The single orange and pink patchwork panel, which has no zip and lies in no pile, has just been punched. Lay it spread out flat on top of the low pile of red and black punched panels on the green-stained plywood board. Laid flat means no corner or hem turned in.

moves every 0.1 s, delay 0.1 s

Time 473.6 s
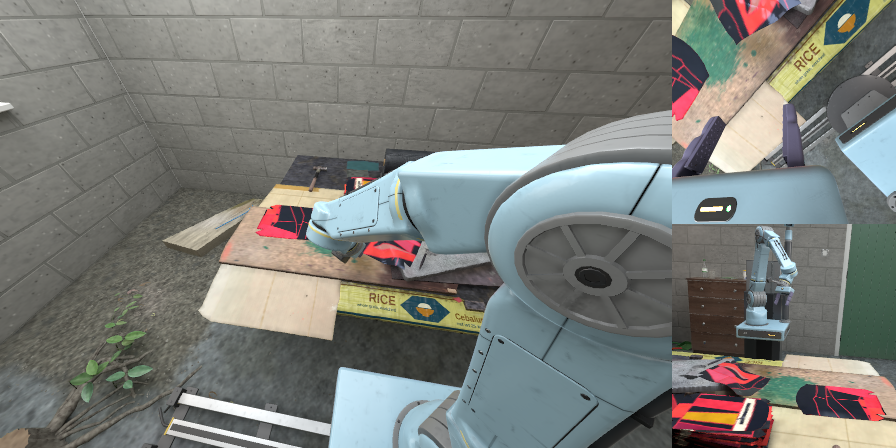C544 R514613340531587538572505430072e536518269

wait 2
R500503500500500501500
R499507501499500502500
R499511502498501503500
R498514503497501504500
R498518503497502505500
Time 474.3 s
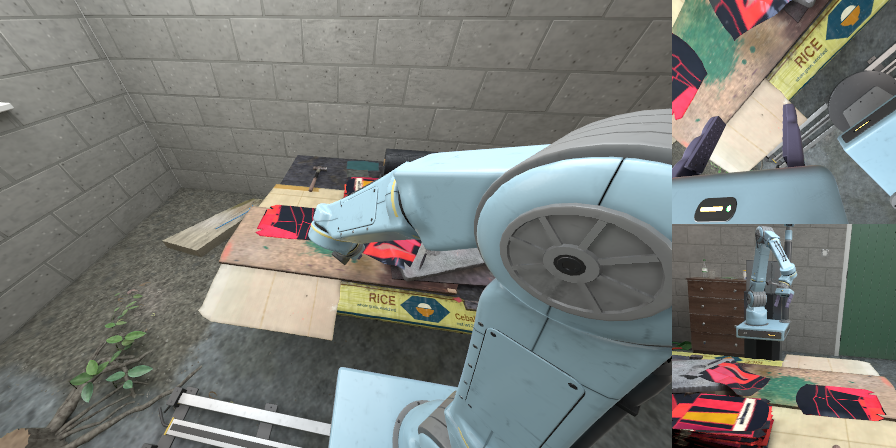C544 R513618341528589535571506429072e535519272

R498522503497502506500
R498525504496503507500e490506516
R498527505496504508500e488507517
R497529505497504509500e489508519
R499531506498505509500e490509521
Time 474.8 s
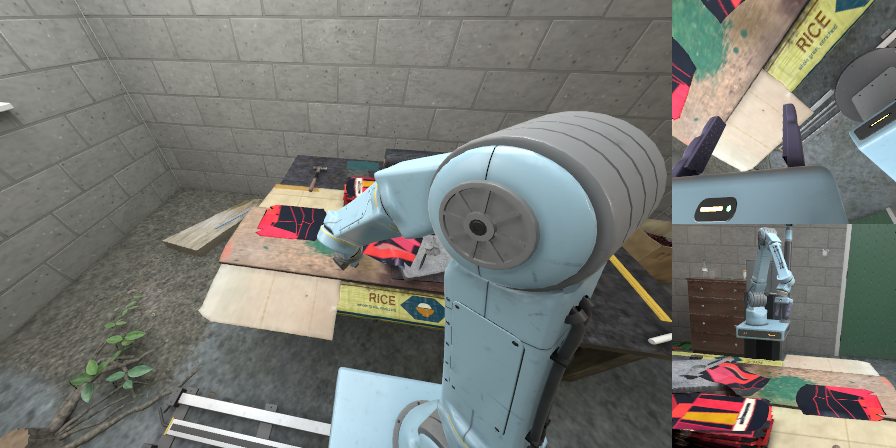C544 R512630343519594528566510425072e531522279

R501531507498506510500e489510523
R502532509499508510500e489512524
R504532510501509509500e489514524
R507532511502509509500e488515525
R510530512504510509500
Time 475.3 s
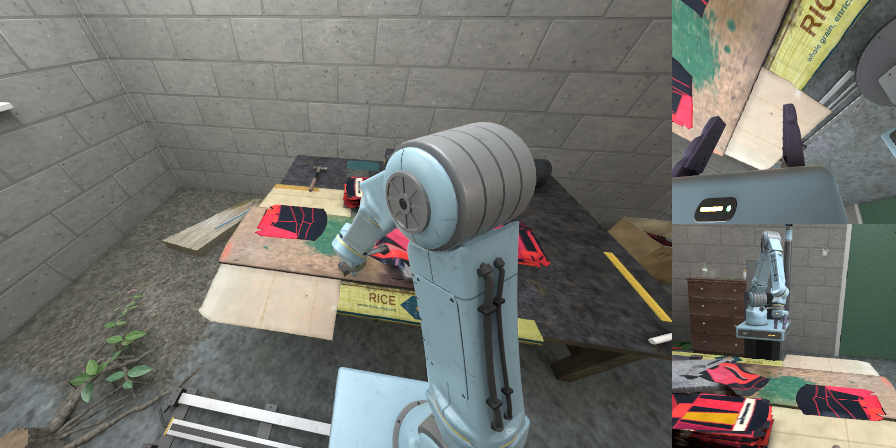C544 R514649348504596526550521416072e524529294

R513529513505511507500
R516528514506511506500
R519526515507511505500
R522523514508511503500e490520523
R525520514509510501500e491520522
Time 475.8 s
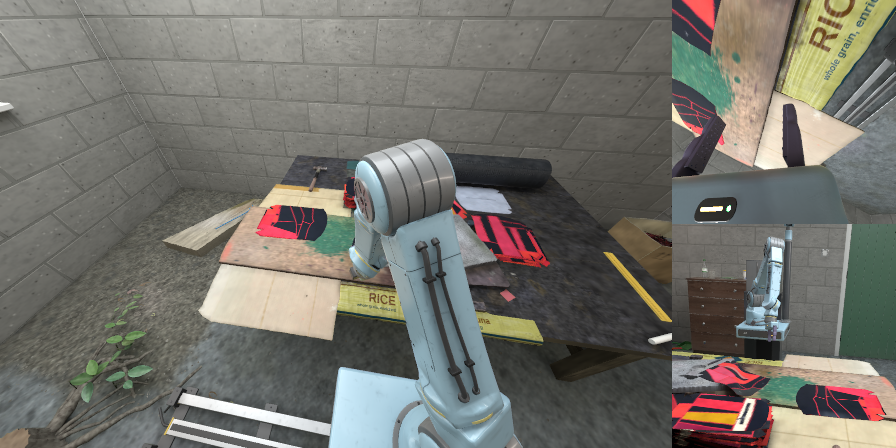C544 R522663355500593536530534411072e519538306

R529518514510510499500e491521521
R529516512510509498500
R530513511510509497500
R530509509510508497500
R529507508510506496500e495518515
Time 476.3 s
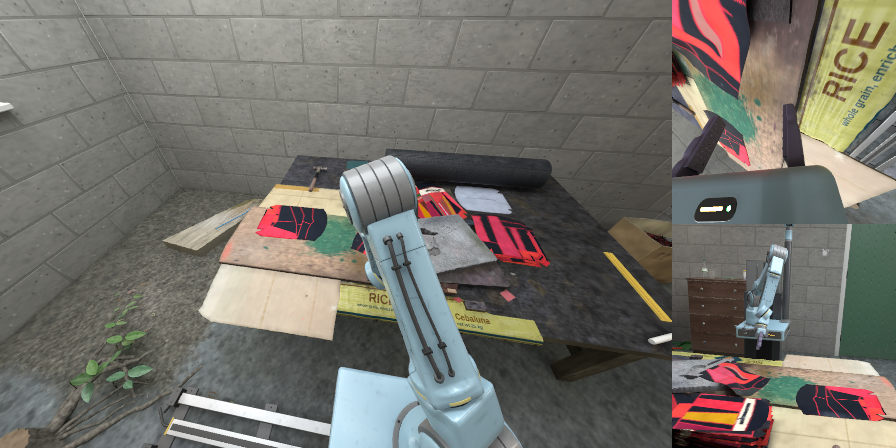C544 R540672362512584553515551415072e514551318

R528505506509505495500e496517513
R525504505508505494500e495516512
R522502504507504495500e496514510
R519501503506503496500e496512508
R516500502504503496500e497510506
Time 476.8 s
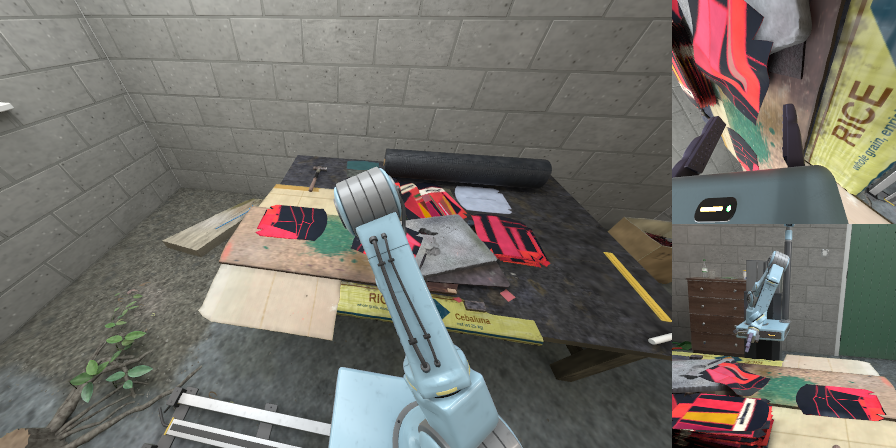C544 R552673365523575562514561422072e513558324

R511500501503502496500
R507499501
R504500500501500499500
hold
hold
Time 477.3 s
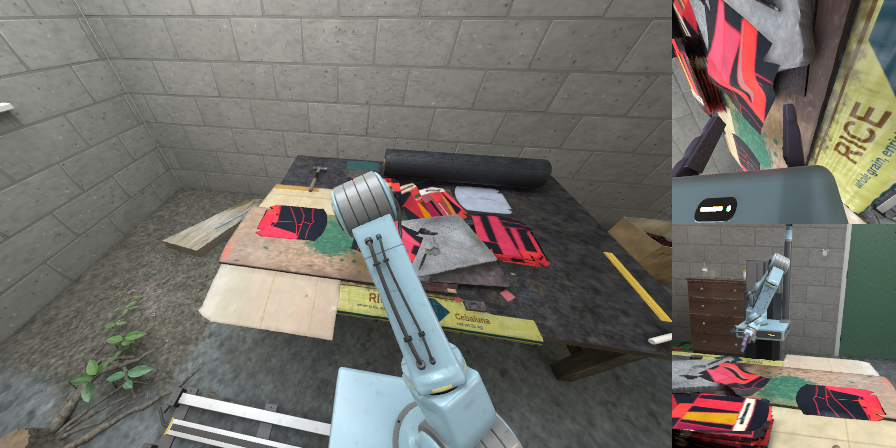C544 R557673365528571565515563424072e512561326

hold
R502507507500500500494
R503514514500501500483
R505521520
R505523523500500500486
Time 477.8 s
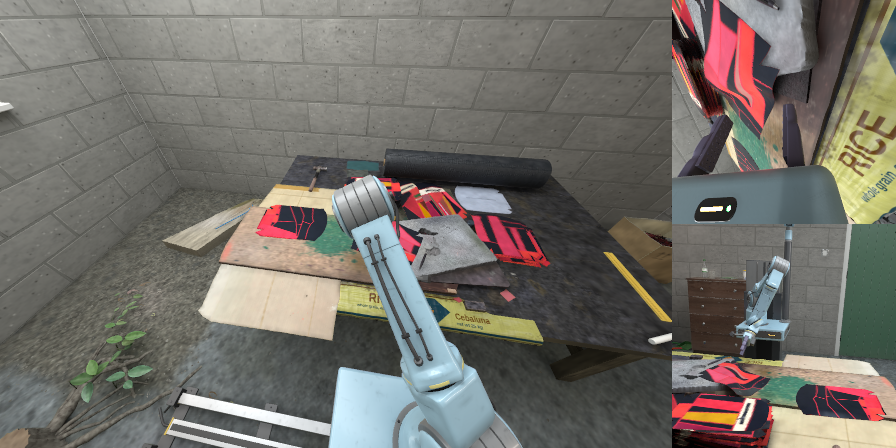C544 R558679370529571564514563424055e512567330

R505522525500500500500
R504517523
R503511521
R502504518
R501500515
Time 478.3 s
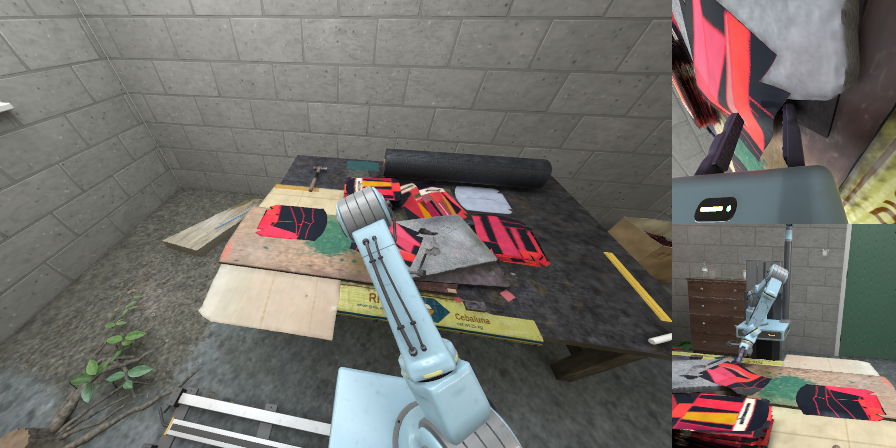C544 R560687381529571564514563424048e514575336

R501500512501500500460
R501499508500500500460
R500499504500500500460
R500499501500500500464
hold
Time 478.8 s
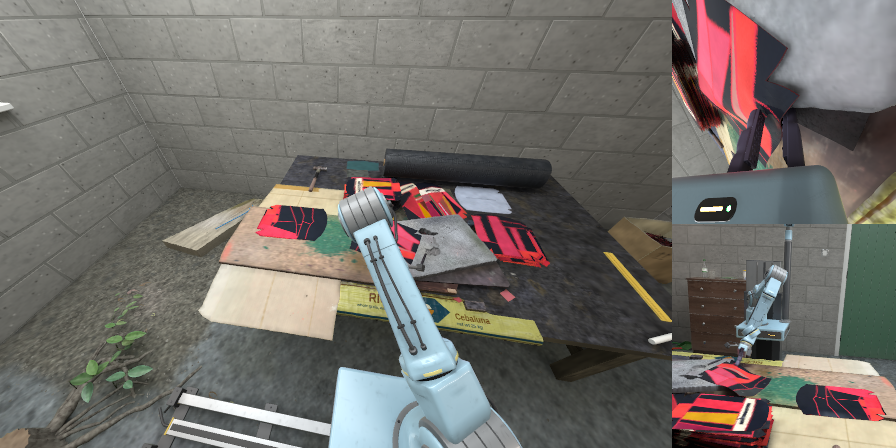C544 R560686386528571565514564424018e515576337

hold
hold
hold
R500491500
R499480502
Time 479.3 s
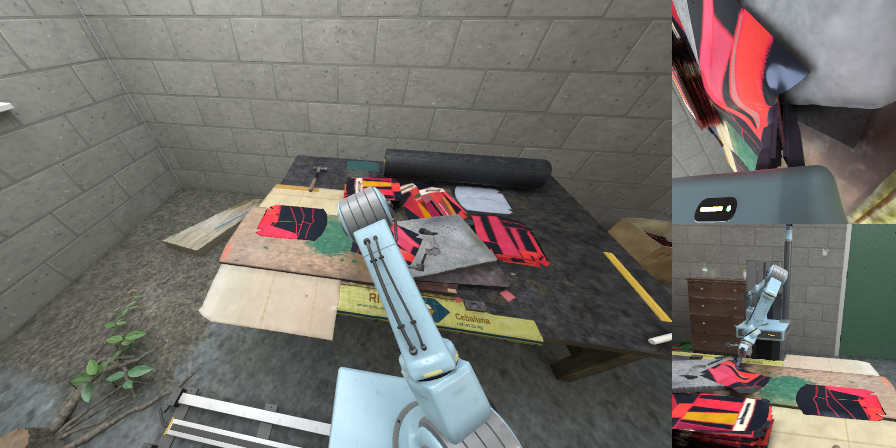C544 R560686386528571565514563424003e515576336

R497469506501500501500
R494463511501499502500
R492458516502497504500
R491458522503495506500
R491457527504494508500
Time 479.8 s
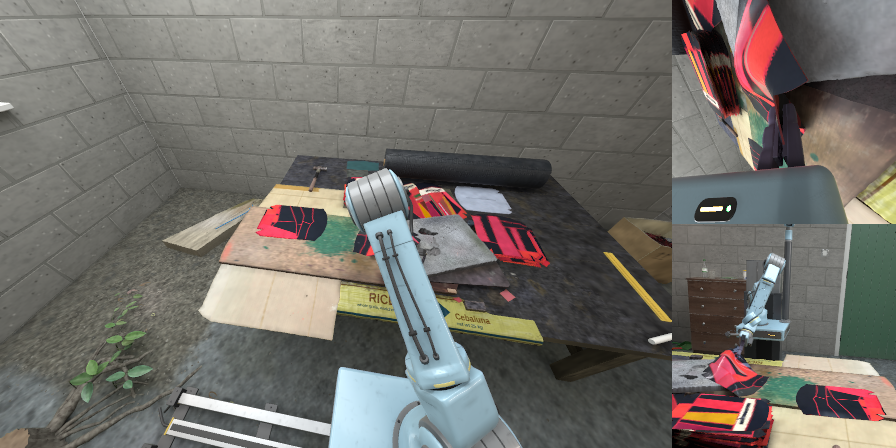C544 R557667392523571567514566426002e518561329

R490456530504493509500
R491459532504493508500
R491460535504494507500
R491463538503494506500
R492464540503494506500
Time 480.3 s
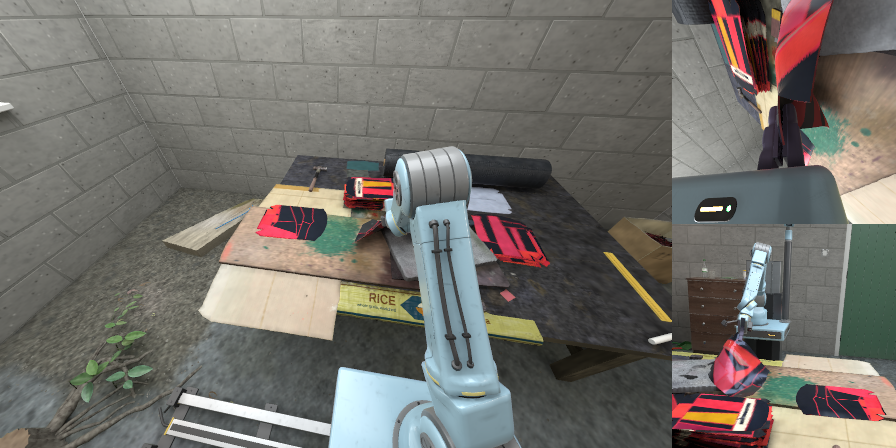C544 R551643412503567574512573433002e540546322

R493468542503495505500
R493470543502495504500
R493472544502496503500
R494473545502496503500
R492474546502495503500
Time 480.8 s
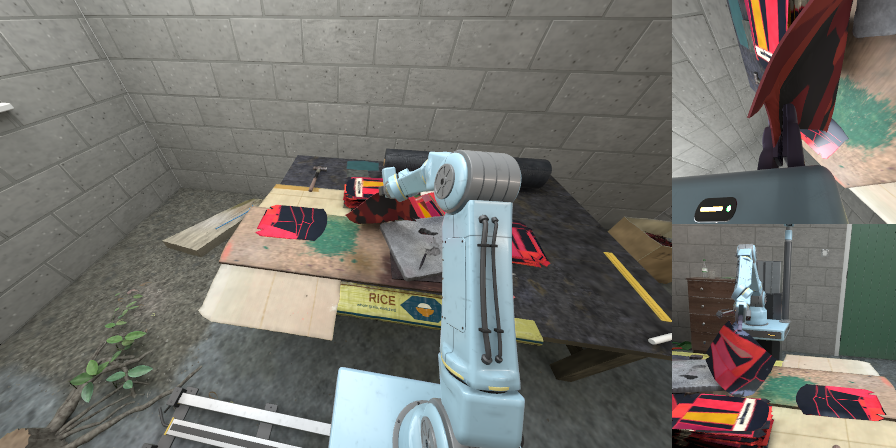C544 R548628433493565576512576436002e555549325

R494474545502496503500
R494475542502496502500e511534522
R494479538502496502500e502535522
R494484531501497502500e498533520
R496488523501498502500
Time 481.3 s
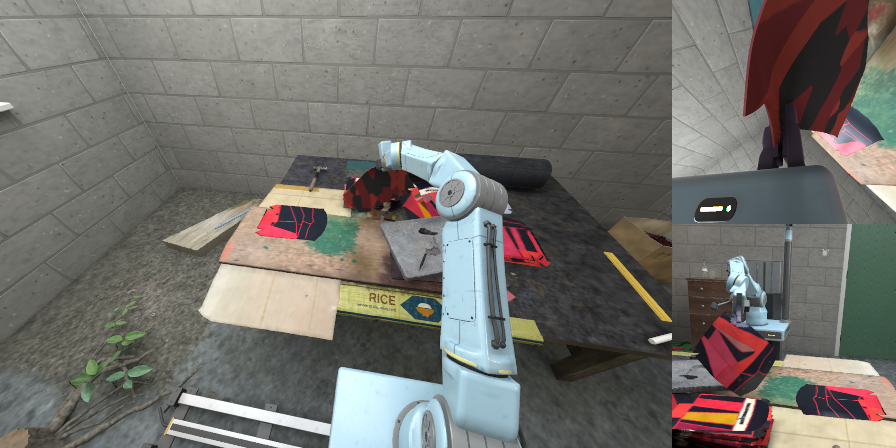C544 R545615456485563577514578439002e566566336

R498492512
R499497504
hold
hold
hold
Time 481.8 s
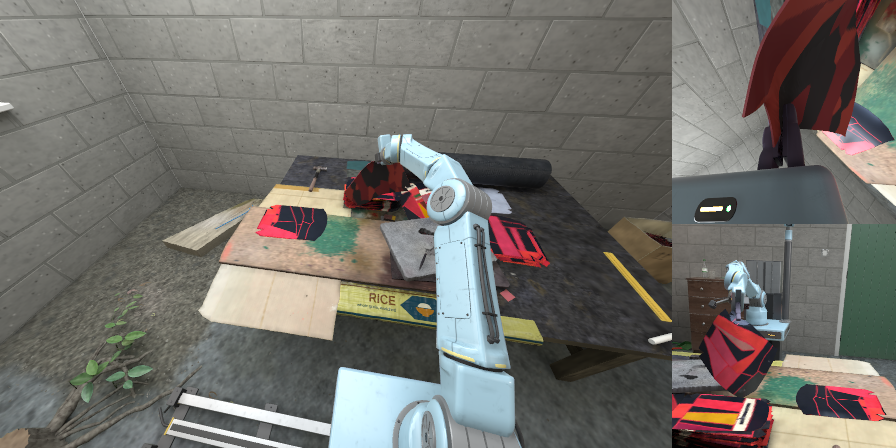C544 R544612460483562577513579440002e565574340

B500501500
B500506500
B500514500
B500524500
B500532500
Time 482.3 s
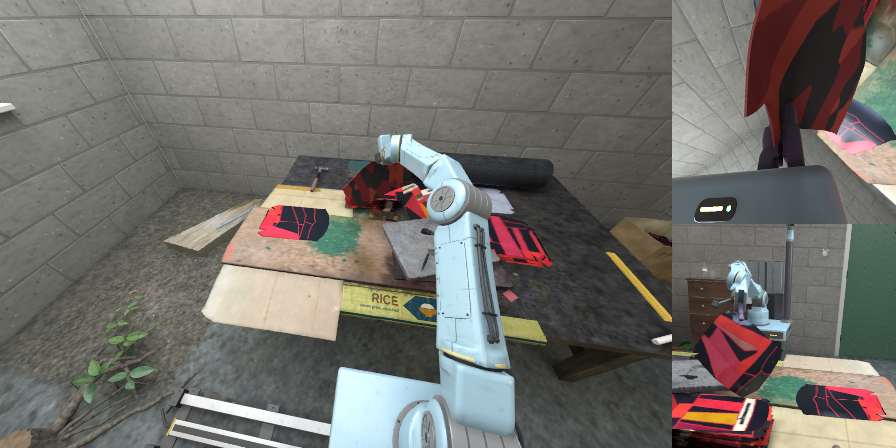C544 R544612460483562577513579440002e564574340

B500539500
B500545500
B501552500
B501556500
B500561500
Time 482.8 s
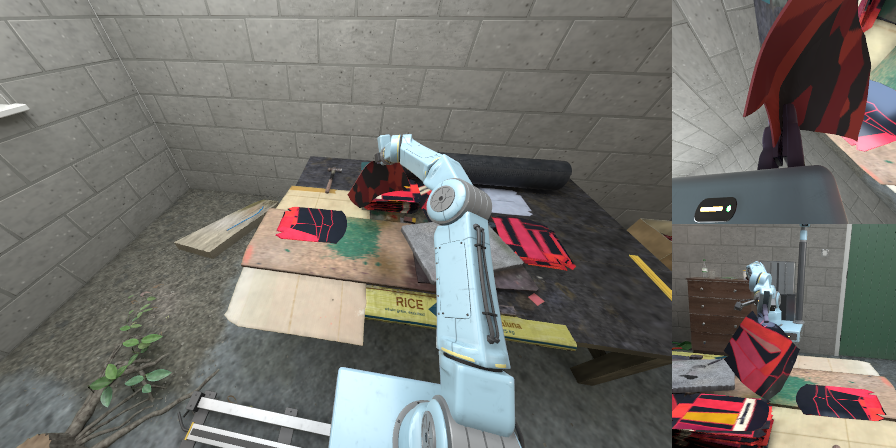C544 R544612460483562577513579440002e564574340

B500565500
B500567500
B500567500
B501568500
B501566500
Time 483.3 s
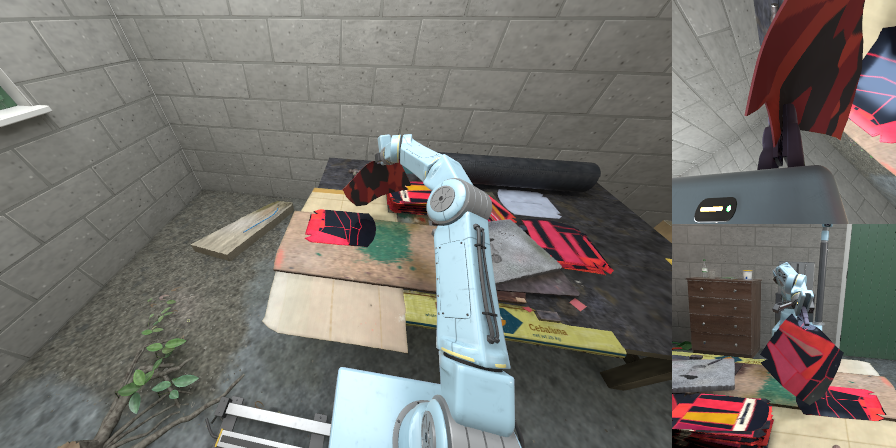C544 R544612460483562577513579440002e565574340

B500563500
R500499500 B500562500
B500557500
B500552500
B501546500
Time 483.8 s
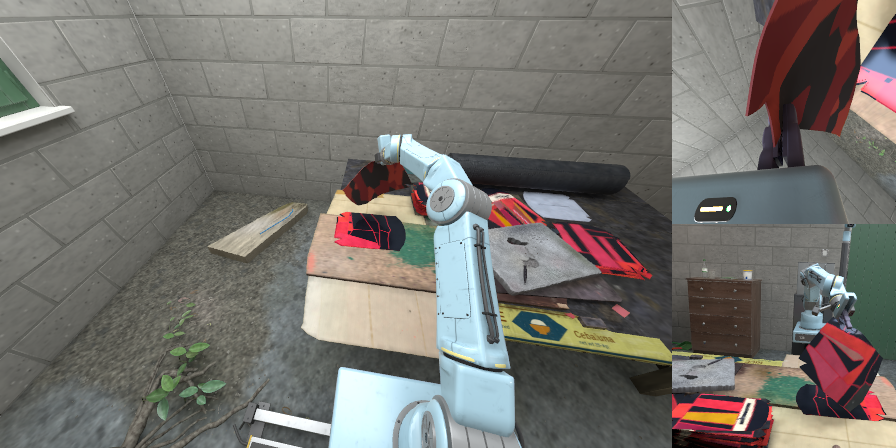C544 R544612461483562577513579440002e567574340

B501539500
B500532500
B499525500
B500516500
B501508500
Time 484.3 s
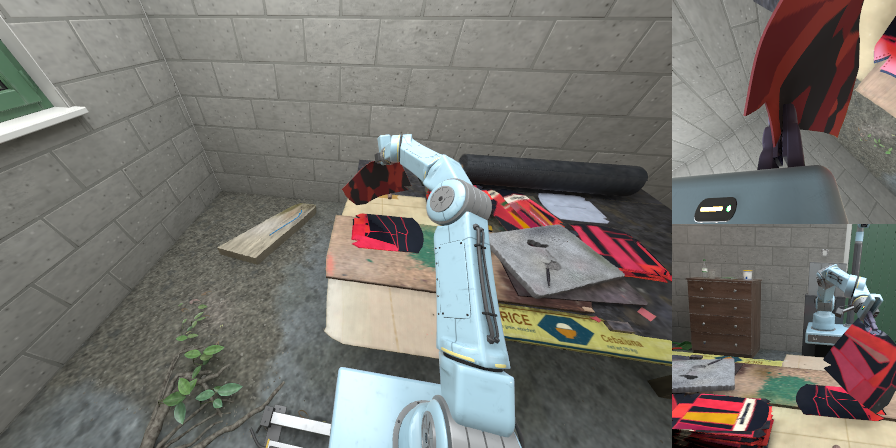C544 R544612461483562577513579440002e565574341

hold
hold
hold
hold
hold
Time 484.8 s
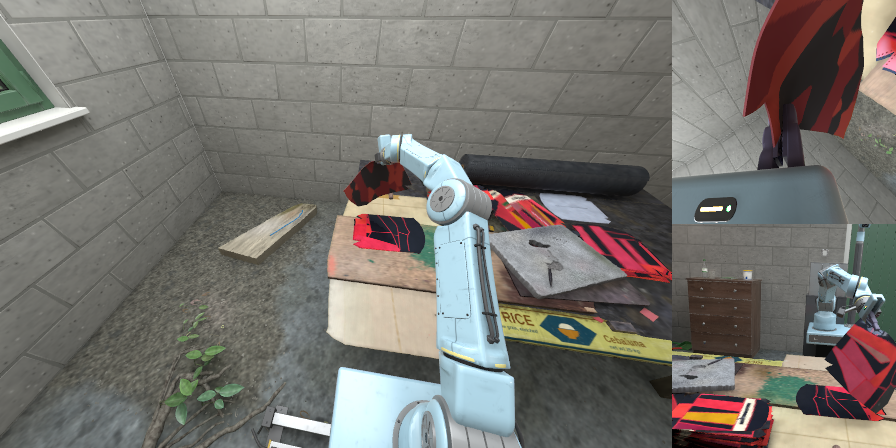C544 R544612461483562577513579440002e564574340

R500501499
R502507496498497499500
R506514492496493499500
R509524488494489498500
R512530483493486497500
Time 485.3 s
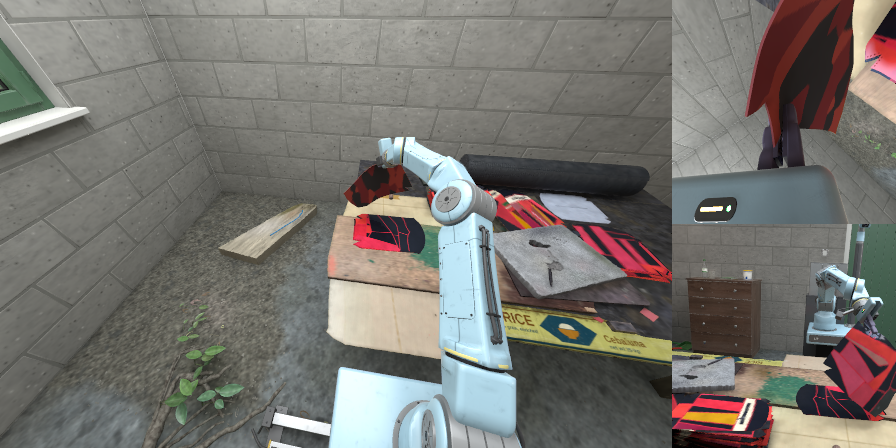C544 R546616458479565573519576438002e567574340

R514532478491485497500
R516531474490486496500
R517531471489487494500
R519531469489489494500
R520533469490492495500
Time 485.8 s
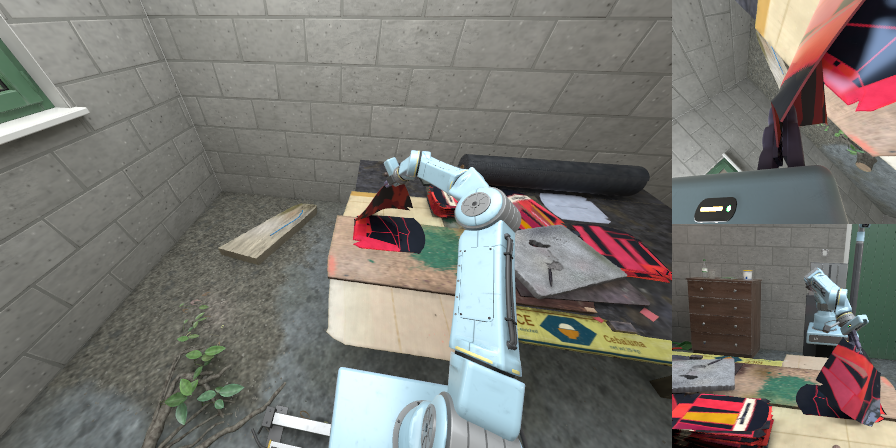C544 R554633445468578553541562433002e581578338

R521537469492495496500
R519539471496500497500
R519540472498503498500
R519539474500505500500
R517539476501506501500
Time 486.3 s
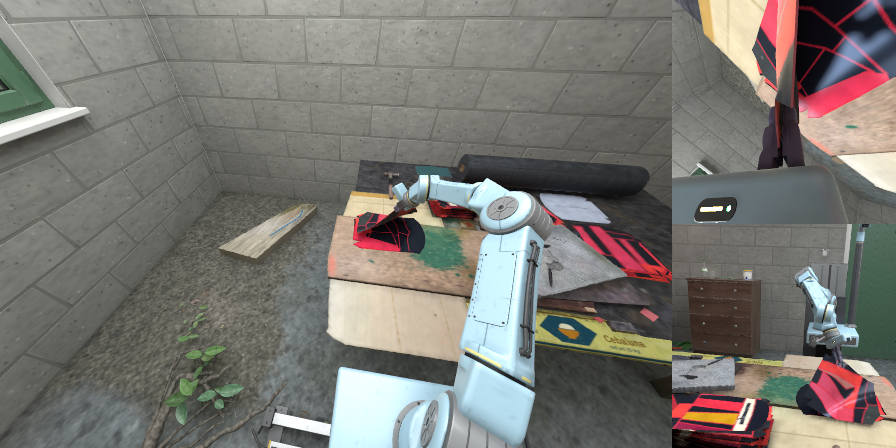C544 R566656427471584545545554429002e595577331

R516537478503506502500
R514536479505506502500
R514534481506506503500
R512532484507505504500
R511531485508505504500
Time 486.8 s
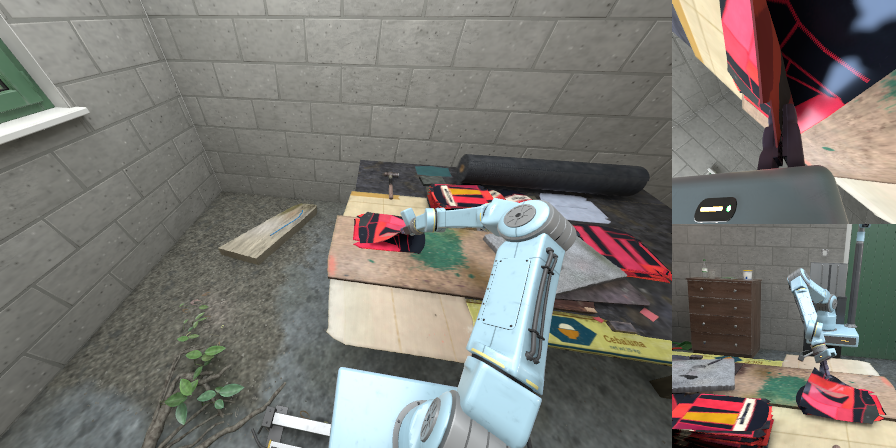C544 R573674417473579555535561429002e601580328

R510528486509505504500
R509523488508504504500
R508517492505503503500
R503509496503502501500
hold
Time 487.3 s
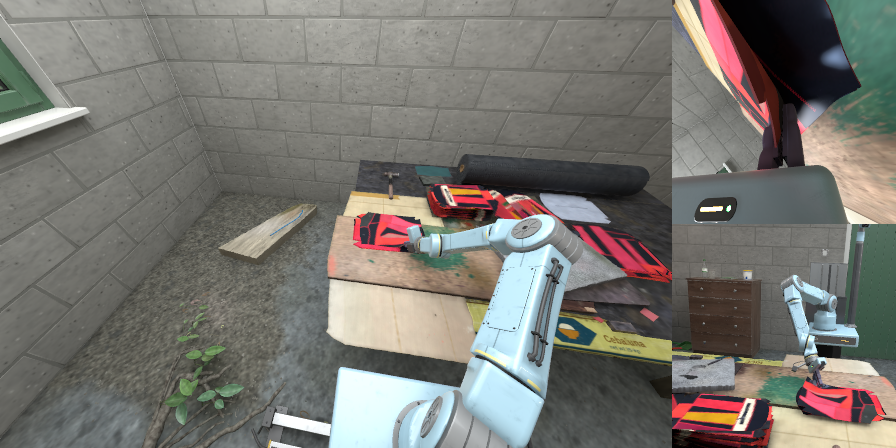C544 R577686411473570566526572435002e609588326

hold
R500500500
R500500500500500500520
R500500499
R501500497500500500533
R504498491
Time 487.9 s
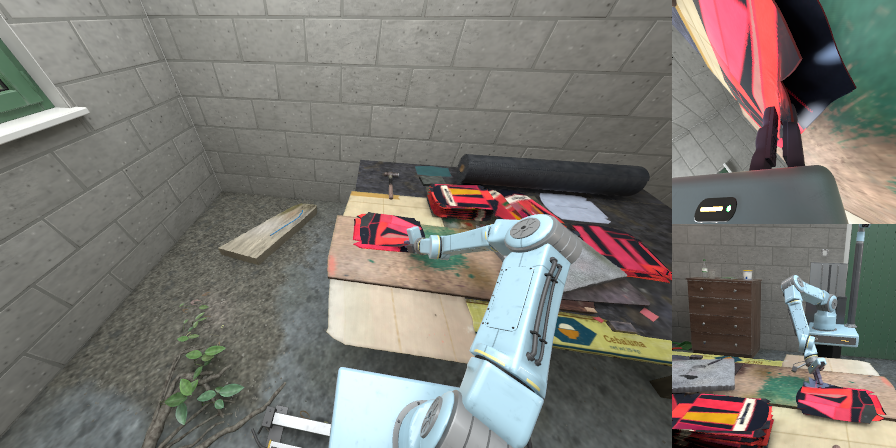C544 R577687410473569567526572436013e609588326

R508496483500500500529
R511492476
R511488472499501500521
R512477471498502499500
R512468472497503499507
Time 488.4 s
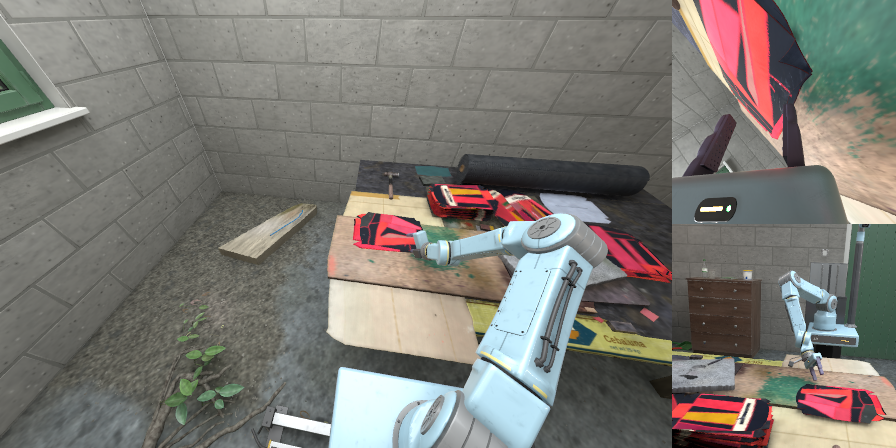C544 R582682399474570567525571435064e613577318

R511463475496503499500
R509464478496503499500
R507472483497503499500
R505481488
R502491494499501500500
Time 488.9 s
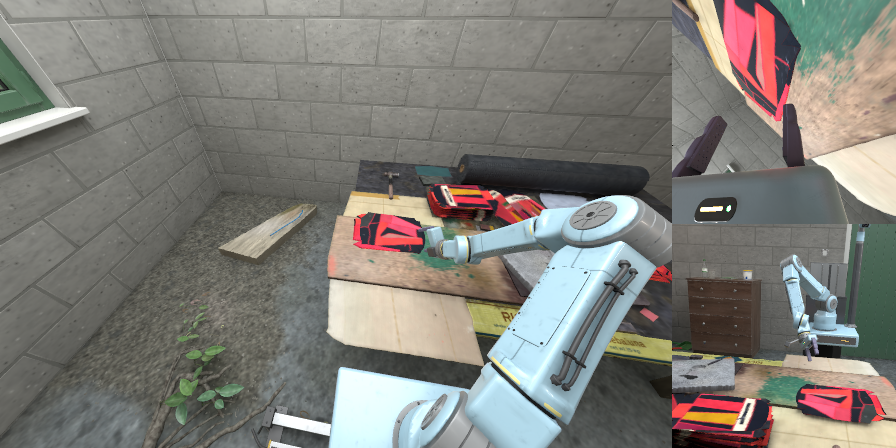C544 R587665388479574564523567430070e611561308

hold
hold
hold
hold
hold
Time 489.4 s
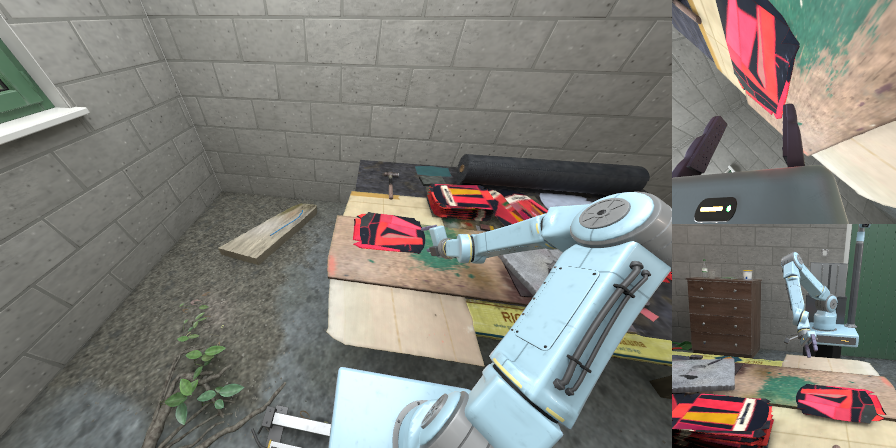C544 R587663386480574564523567429070e610559306

hold
hold
hold
hold
hold
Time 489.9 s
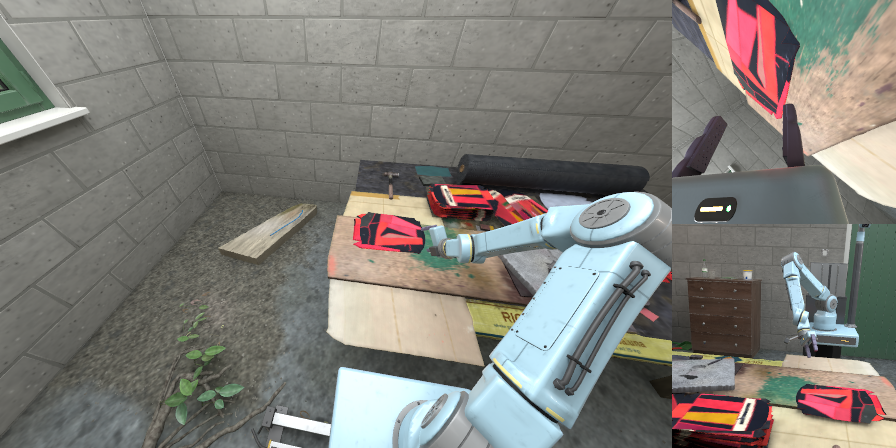C544 R587663386480574564523567429070e610559306

done
